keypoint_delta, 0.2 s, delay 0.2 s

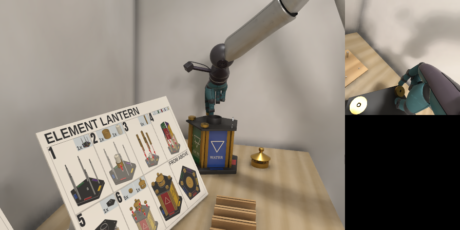R 142 289 1125, 1 100 0, 1 0 100, 16, tips 12 24 124, 20 66 126, 7 44 70, -10 42 62, -21 40 56. Base. Camera 1255, 1 26 97, 100 -3 0

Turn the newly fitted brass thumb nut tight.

R500500500501500516500500484t492514499i508487498m500500499r500500500l500500500 B500500500
